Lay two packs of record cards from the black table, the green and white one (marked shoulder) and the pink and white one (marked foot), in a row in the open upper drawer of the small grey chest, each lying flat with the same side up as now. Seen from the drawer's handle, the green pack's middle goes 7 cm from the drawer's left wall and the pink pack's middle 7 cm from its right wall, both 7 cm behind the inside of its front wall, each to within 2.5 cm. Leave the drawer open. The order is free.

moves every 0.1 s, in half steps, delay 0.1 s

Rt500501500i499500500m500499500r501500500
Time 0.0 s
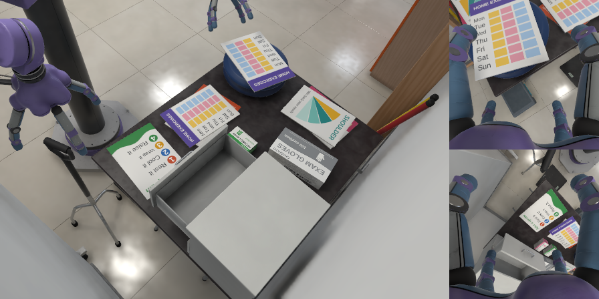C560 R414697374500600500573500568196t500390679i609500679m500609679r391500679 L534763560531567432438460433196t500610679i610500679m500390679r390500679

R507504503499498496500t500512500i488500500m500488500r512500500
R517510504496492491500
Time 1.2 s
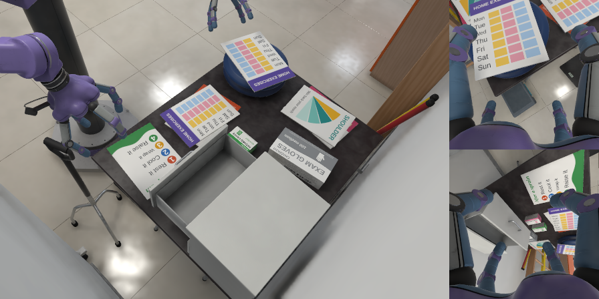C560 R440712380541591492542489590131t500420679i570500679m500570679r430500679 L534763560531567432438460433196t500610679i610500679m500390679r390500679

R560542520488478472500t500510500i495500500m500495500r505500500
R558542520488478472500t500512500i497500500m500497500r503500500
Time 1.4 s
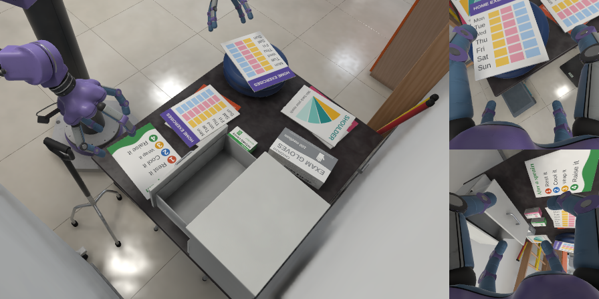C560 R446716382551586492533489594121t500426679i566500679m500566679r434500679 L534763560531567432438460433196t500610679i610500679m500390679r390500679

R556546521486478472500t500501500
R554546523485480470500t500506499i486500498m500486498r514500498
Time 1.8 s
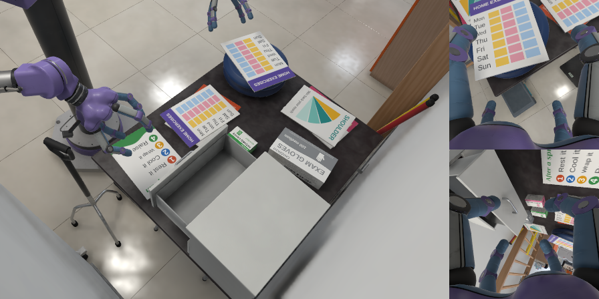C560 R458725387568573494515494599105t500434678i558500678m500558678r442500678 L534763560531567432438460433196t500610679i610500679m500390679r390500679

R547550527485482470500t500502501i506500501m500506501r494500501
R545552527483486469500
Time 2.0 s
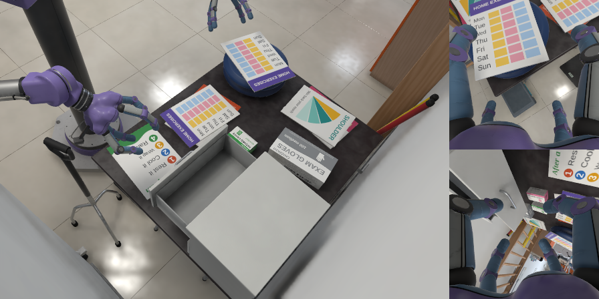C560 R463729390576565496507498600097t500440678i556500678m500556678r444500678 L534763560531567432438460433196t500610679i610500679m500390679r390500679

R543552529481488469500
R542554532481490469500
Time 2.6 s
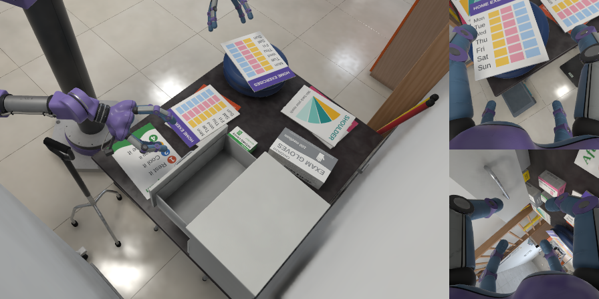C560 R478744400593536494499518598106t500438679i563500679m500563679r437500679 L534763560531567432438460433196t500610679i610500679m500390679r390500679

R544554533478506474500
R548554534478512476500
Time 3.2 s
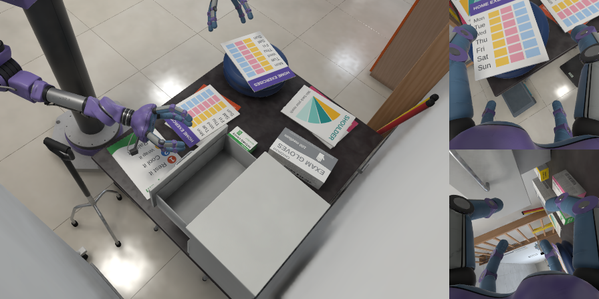C560 R494759409597508477518539590106t500438679i563500679m500563679r437500679 L534763560531567432438460432196t500610679i610500679m500390679r390500679

R547534516487520495500
R546534513489520498500
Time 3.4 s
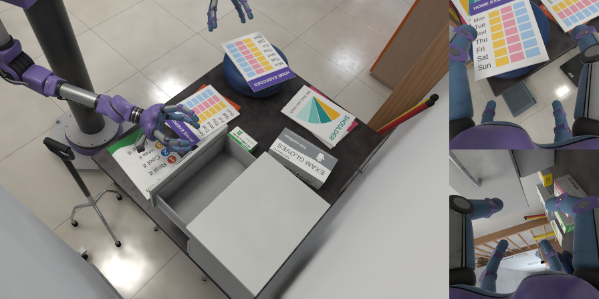C560 R499763411595504469527544586106t500438679i563500679m500563679r437500679 L534763560531567432438460432196t500610679i610500679m500390679r390500679

R553538509488524501500
R561542507487528505500
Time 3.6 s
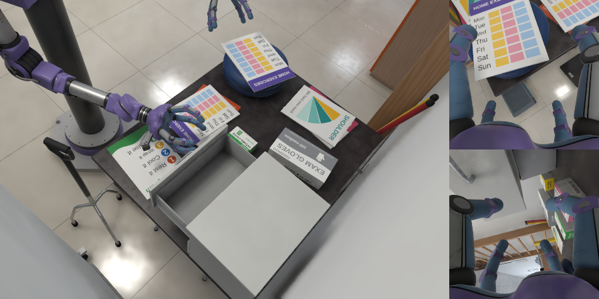C560 R504766412592501462533548581106t500438679i563500679m500563679r437500679 L534763560531567432438460432196t500610679i610500679m500390679r390500679

R560540503488526509500
R549534501492522508500
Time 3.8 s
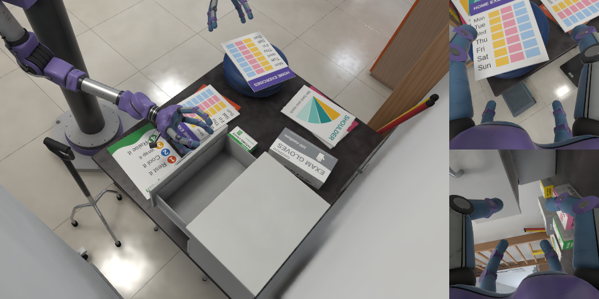C560 R510770413588500453540552575106t500438679i563500679m500563679r437500679 L534763560531567432438460432196t500610679i610500679m500390679r390500679

R529520500495514507500
R510510500
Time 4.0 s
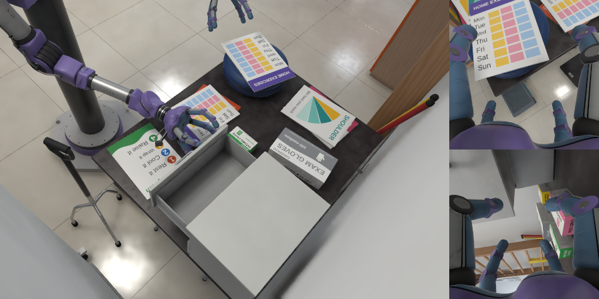C560 R515773413585501447544556571106t500438679i563500679m500563679r437500679 L534763560531567432438460432196t500610679i610500679m500390679r390500679

hold
hold
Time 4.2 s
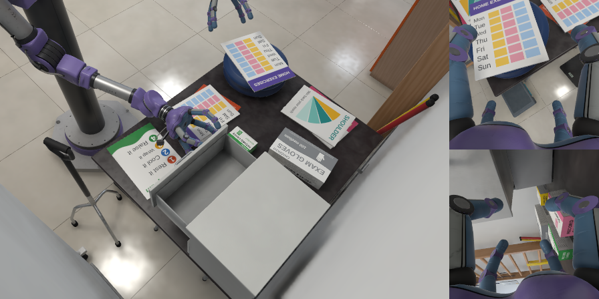C560 R515773413584502446544557570106t500438679i563500679m500563679r437500679 L534763560531567432438460433196t500610679i610500679m500390679r390500679

hold
R512508497501504504500
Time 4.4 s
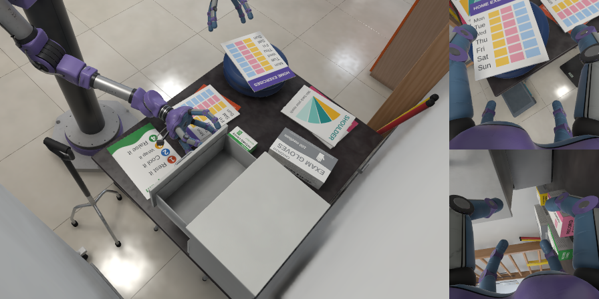C560 R515773413584502446544556570106t500438679i563500679m500563679r437500679 L534763560531567432438460433196t500610679i610500679m500390679r390500679

R524516497500508510500
R532520497501508514500
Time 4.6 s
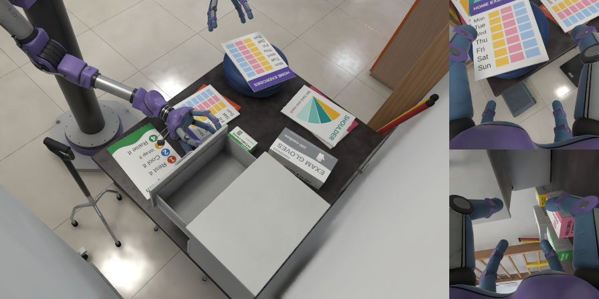C560 R517774412583503444544557569106t500438679i563500679m500563679r437500679 L534763560531567432438460433196t500610679i610500679m500390679r390500679

R530522496501510516500
R527520494501510516500
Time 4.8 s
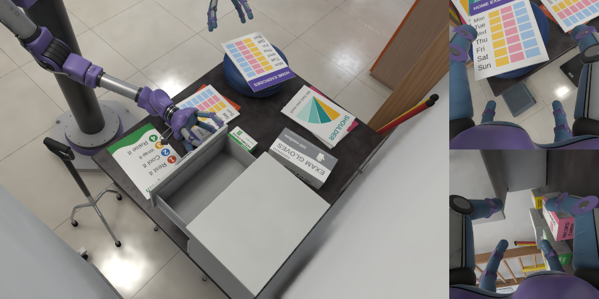C560 R520777412581508442543559568106t500438679i563500679m500563679r437500679 L534763560531567432438460433196t500610679i610500679m500390679r390500679

R525516492501508516500
R523514491501506514500
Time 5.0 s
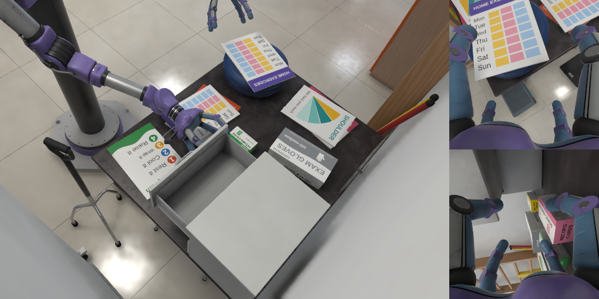C560 R523779411578512439542562567106t500438679i563500679m500563679r437500679 L534763560531567432438460433196t500610679i610500679m500390679r390500679

R521514491501506514500
R519514492501506514500
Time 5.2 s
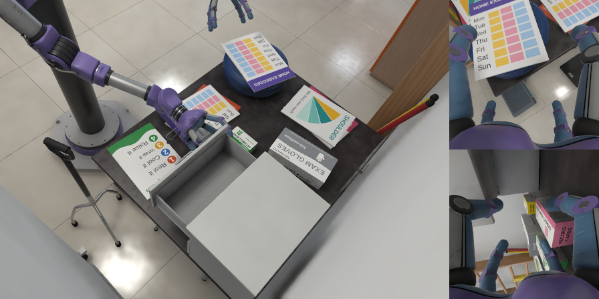C560 R525780410576516437540564566106t500438679i563500679m500563679r437500679 L534763560531567432438460433196t500610679i610500679m500390679r390500679

R519512492501504514500
R517512492503504514500
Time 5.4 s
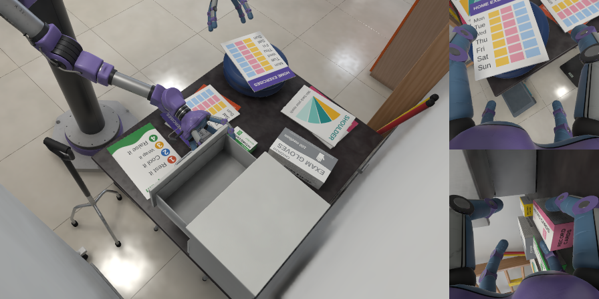C560 R527782409574520436538566565106t500438679i563500679m500563679r437500679 L534763560531567432438460433196t500610679i610500679m500390679r390500679

R513510493503504512500t500506500i494500500m500494500r506500500
R509508494502502510500t500513500i488500500m500488500r512500500
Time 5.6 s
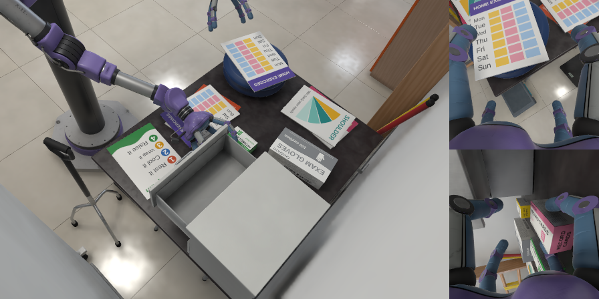C560 R529783408572524435536567565106t500438679i563500679m500563679r437500679 L534763560531567432438460433196t500610679i610500679m500390679r390500679

R507506494502502508500t500513500i488500500m500488500r512500500
R505502497t500513500i488500500m500488500r512500500
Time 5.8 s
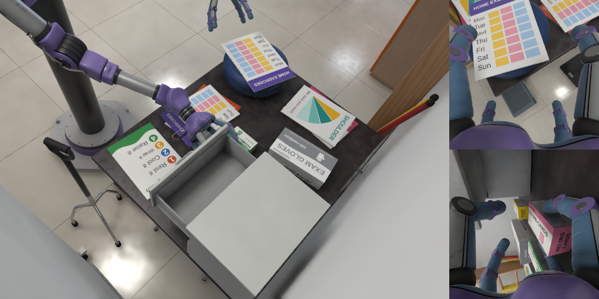C560 R529784407571526435535568565090t500446679i555500679m500556679r445500679 L534763560531567432438460433196t500610679i610500679m500390679r390500679

Rt500513500i501500500m500501500r512500500
Rt500513500r512500500
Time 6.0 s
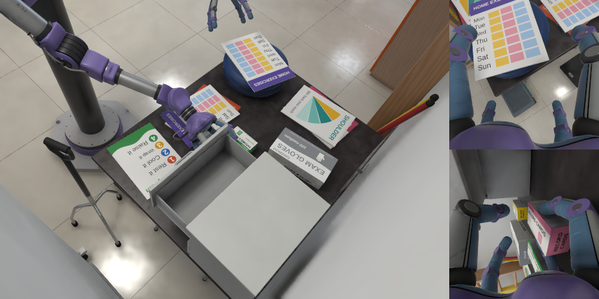C560 R530784407570527434534568565079t500454679i552498680m498552680r451500679 L534763560531567432438460433196t500610679i610500679m500390679r390500679

Rt500506499r512500499
Rt500505500r505500500
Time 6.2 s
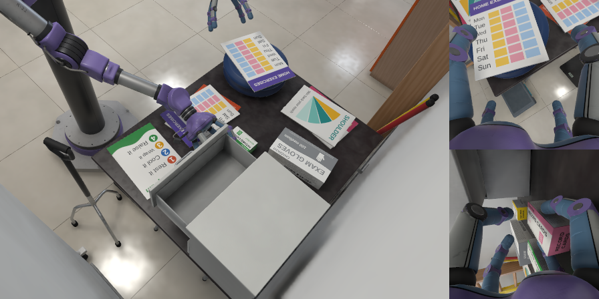C560 R530784407570527434534568565073t500462679i555499679m499555679r459500679 L534763560531567432438460433196t500610679i610500679m500390679r390500679

Rt500502500r505500500
Rt500503499i494501499m501494499r502500499
R498500500t500506497i488501497m501488497r508500496
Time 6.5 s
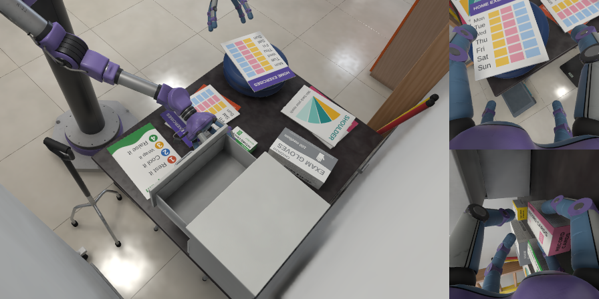C560 R530784407570527434534568565071t500465679i555499679m499555679r463500679 L534763560531567432438460433196t500610679i610500679m500390679r390500679

Rt500508496i485501496m501485496r510500495
R498498500i487501497m501487497r508500497
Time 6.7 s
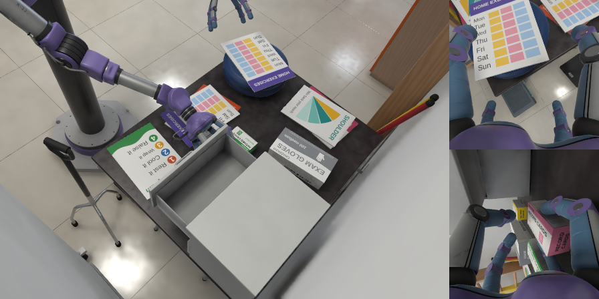C560 R530784407570527434534568565066t500467678i553499679m499552679r466500677 L534763560531567432438460433196t500610679i610500679m500390679r390500679

R498498500t500503499
R496498501i491504498m504491498
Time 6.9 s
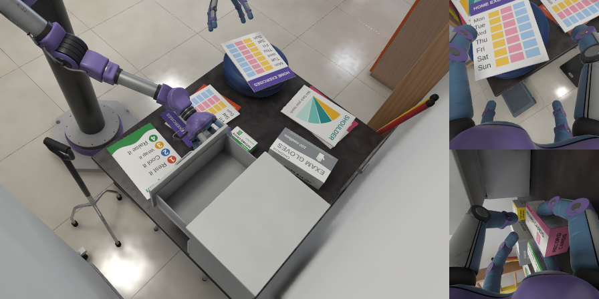C560 R529784407570527434534568565057t500472675i549496678m496549678r472500675 L534763560531567432438460433196t500610679i610500679m500390679r390500679

R492498502
R488496501502500500500
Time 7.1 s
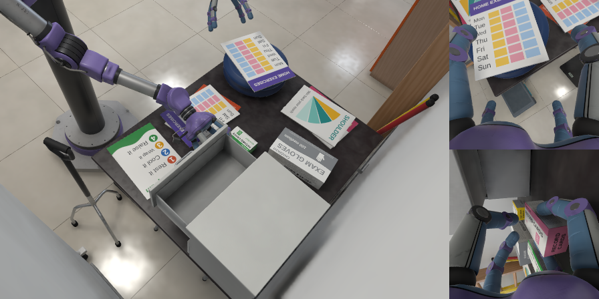C560 R529784407570527434534568565056t500473675i548495678m495548678r474500674 L534763560531567432438460433196t500610679i610500679m500390679r390500679

R474490502505498497500
R460480503509498496500
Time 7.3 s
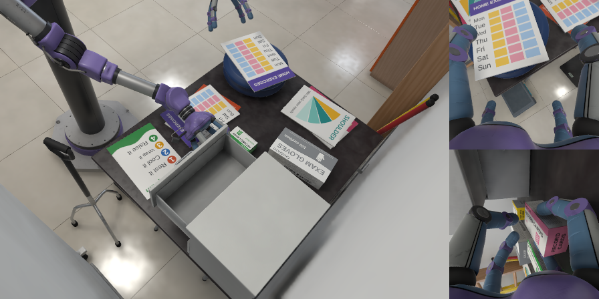C560 R528784407570528435534567565056t500473675i548495678m495548678r474500674 L534763560531567432438460433196t500610679i610500679m500390679r390500679

R442472507511498495500
R436462506511496495500
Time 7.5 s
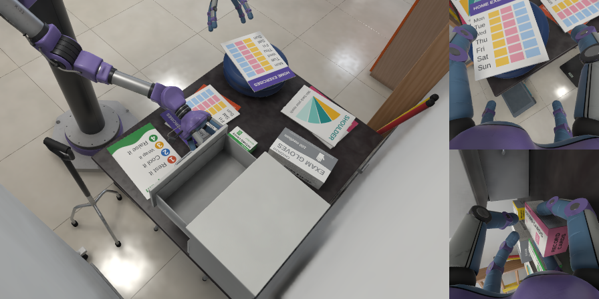C560 R524782408571529436534565568056t500473675i548495678m495548678r474500674 L534763560531567432438460433196t500610679i610500679m500390679r390500679

R432454507511496495500
R435442504512496497500
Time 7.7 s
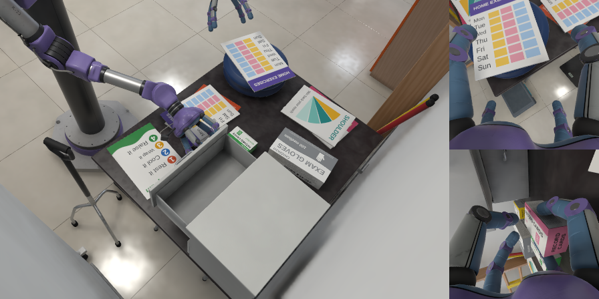C560 R517779409572531438534561571056t500473675i548495678m495548678r474500674 L534763560531567432438460433196t500610679i610500679m500390679r390500679

R440430505513496501500
R448416505511496504500
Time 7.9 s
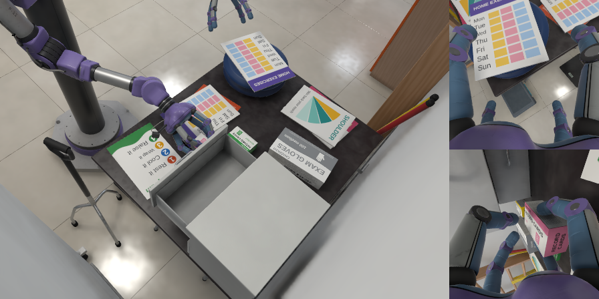C560 R510773409574533441534557575056t500473675i548495678m495548678r474500674 L534763560531567432438460433196t500610679i610500679m500390679r390500679

R460404505511496506500
R472396502510498508500
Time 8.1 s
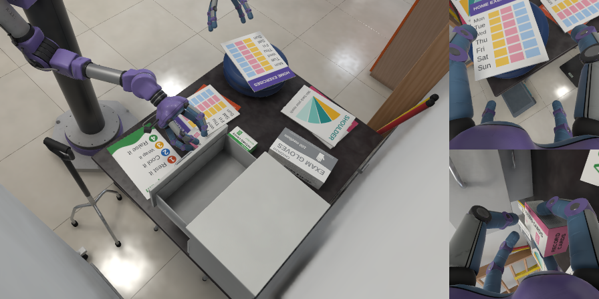C560 R504764410574537444532554578056t500473675i548495678m495548678r474500674 L534763560531567432438460433196t500610679i610500679m500390679r390500679

R483394498508498510500
R490392494506498511500
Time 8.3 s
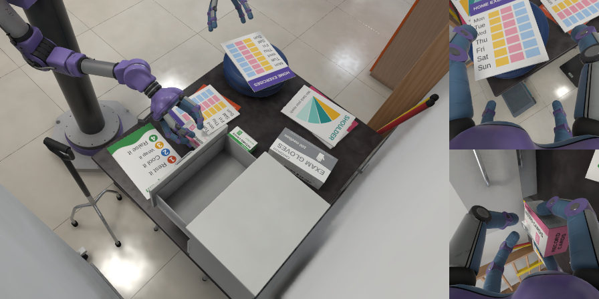C560 R500754411574541446530552580056t500473675i548495678m495548678r474500674 L534763560531567432438460433196t500610679i610500679m500390679r390500679

R495392487505500511500
R496392480503500512500
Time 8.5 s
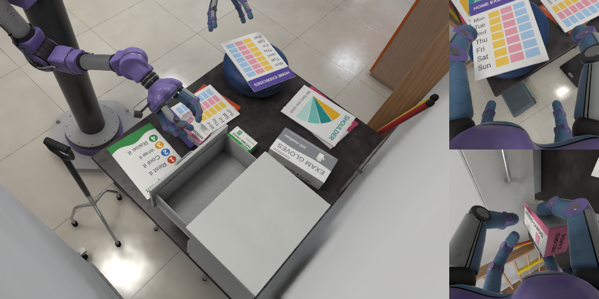C560 R499743410573545448527551582056t500473675i548495678m495548678r474500674 L534763560531567432438460433196t500610679i610500679m500390679r390500679

R498394474501500512500
R498396464501502514500
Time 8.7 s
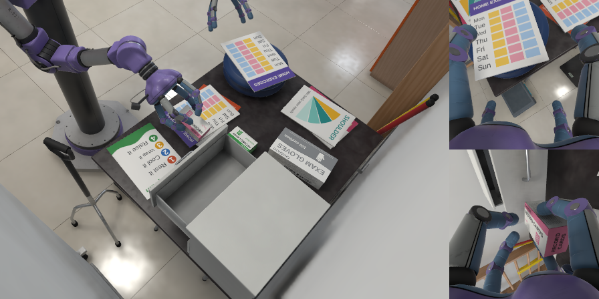C560 R498731409571548449524551582056t500473675i548495678m495548678r474500674 L534763560531567432438460433196t500610679i610500679m500390679r390500679

R501402451501504514500
R507412437499504515500
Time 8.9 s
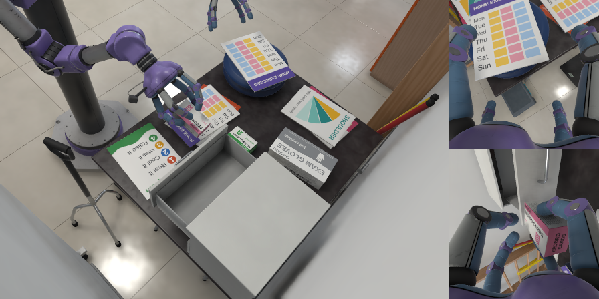C560 R498721405569552449522552582056t500473675i548495678m495548678r474500674 L534763560531567432438460433196t500610679i610500679m500390679r390500679

R514430423499504515500
R520450412501504516500
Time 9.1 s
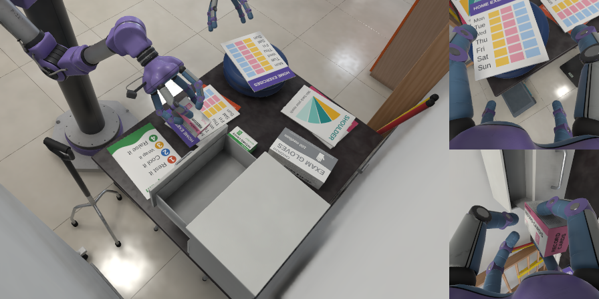C560 R499711399565555448521554582056t500473675i548495678m495548678r474500674 L534763560531567432438460433196t500610679i610500679m500390679r390500679

R524474403503502516500
R525496398503502516500
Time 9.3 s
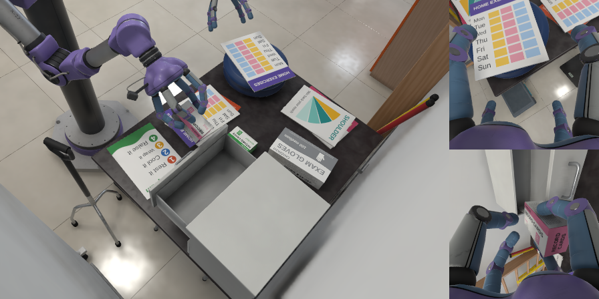C560 R501706390561559447519555582056t500473675i548495678m495548678r474500674 L534763560531567432438460433196t500610679i610500679m500390679r390500679

R523514399505502515500
R521526401509502514500
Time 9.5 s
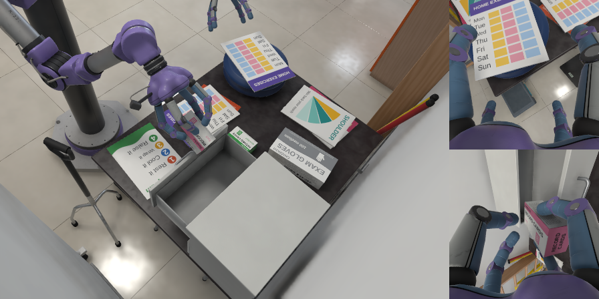C560 R503705379557563448516554582056t500473675i548495678m495548678r474500674 L534763560531567432438460433196t500610679i610500679m500390679r390500679

R518536406511500512500
R514542415508500510500
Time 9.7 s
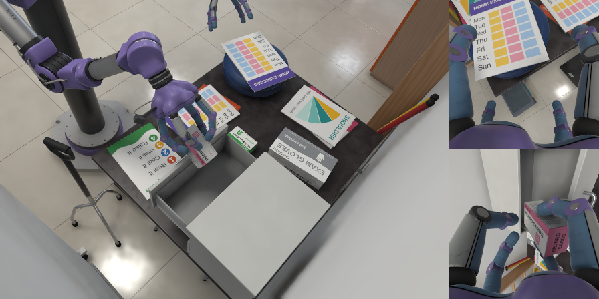C560 R506708369553568449513552584056t500473675i548495678m495548678r474500674 L534763560531567432438460433196t500610679i610500679m500390679r390500679

R507544429508500508500
R503542446508500507500
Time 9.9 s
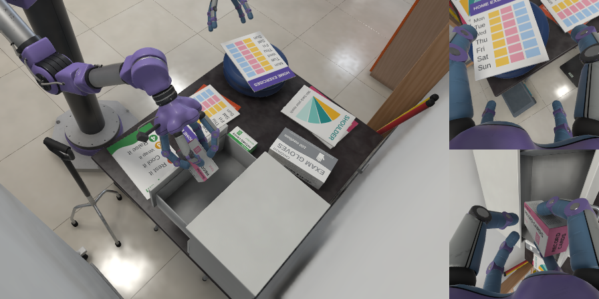C560 R507713359550572452511550586056t500473675i548495678m495548678r474500674 L534763560531567432438460433196t500610679i610500679m500390679r390500679

R501532465
R501518485
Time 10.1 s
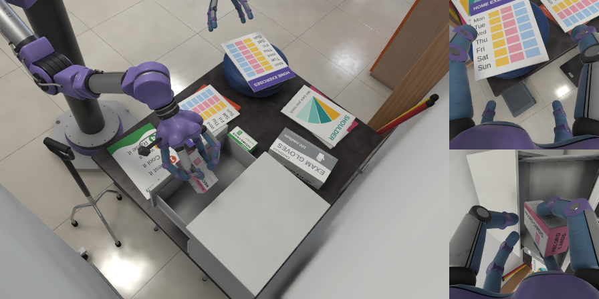C560 R507717353548575454510547588056t500473675i548495678m495548678r474500674 L534763560531567432438460433196t500610679i610500679m500390679r390500679

R502504500500500500500
R500500502
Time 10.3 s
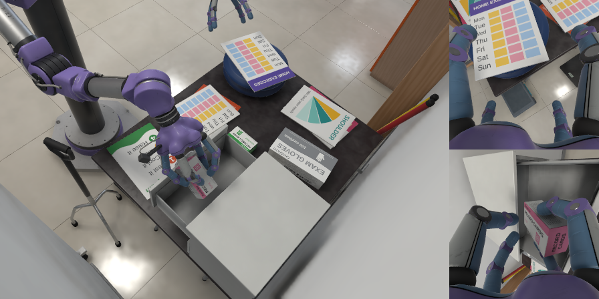C560 R507719351548575455509547588056t500473675i548495678m495548678r474500674 L534763560531567432438460433196t500610679i610500679m500390679r390500679

hold
hold
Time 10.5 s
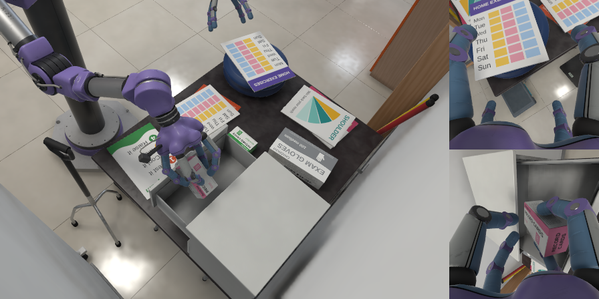C560 R508719351548576455509547588056t500473675i548495678m495548678r474500674 L534763560531567432438460433196t500610679i610500679m500390679r390500679

hold
hold
hold
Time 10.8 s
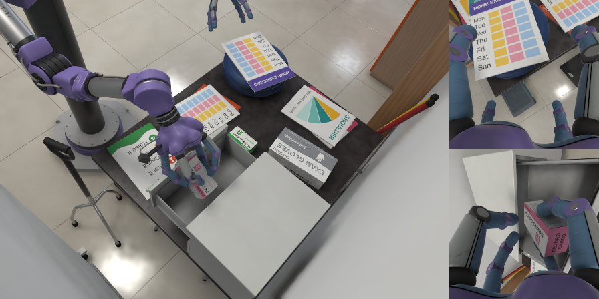C560 R507719351548575455509547588056t500473675i548495678m495548678r474500674 L534763560531567432438460433196t500610679i610500679m500390679r390500679

hold
hold
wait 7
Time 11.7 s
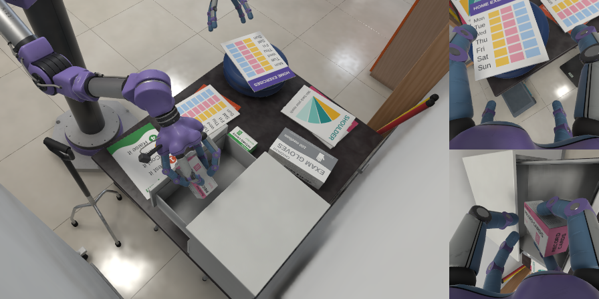C560 R508719351548575455509547588056t500473675i548495678m495548678r474500674 L534763560531567432438460433196t500610679i610500679m500390679r390500679

hold
hold
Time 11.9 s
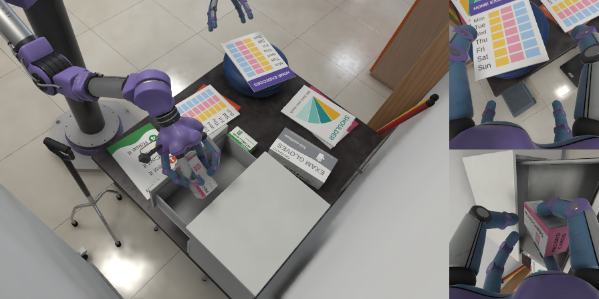C560 R508719351548575455509547588056t500473675i548495678m495548678r474500674 L534763560531567432438460433196t500610679i610500679m500390679r390500679

hold
hold
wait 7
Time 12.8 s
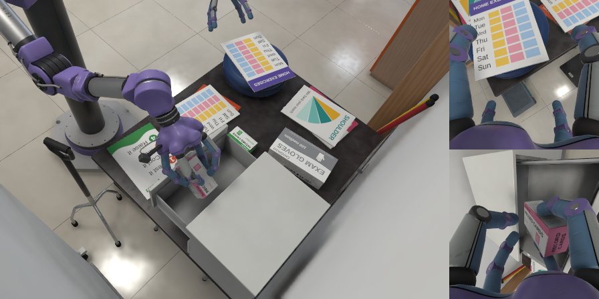C560 R508719351548575455509547588056t500473675i548495678m495548678r474500674 L534763560531567432438460433196t500610679i610500679m500390679r390500679

hold
hold
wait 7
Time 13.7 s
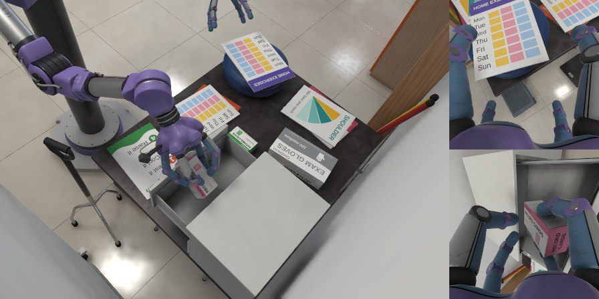C560 R508719351548575455509547588056t500473675i548495678m495548678r474500674 L534763560531567432438460433196t500610679i610500679m500390679r390500679

hold
R499518488502500502500
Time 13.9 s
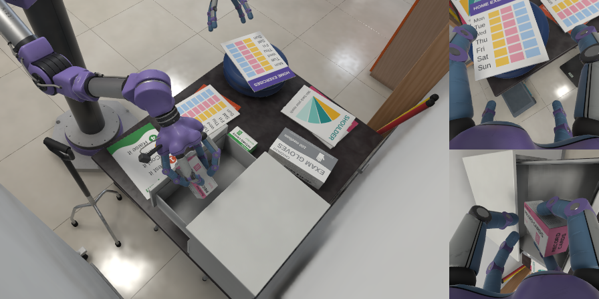C560 R508719351548575455509547588056t500473675i548495678m495548678r474500674 L534763560531567432438460433196t500610679i610500679m500390679r390500679

R496536474503500503500
R497548466505500505500
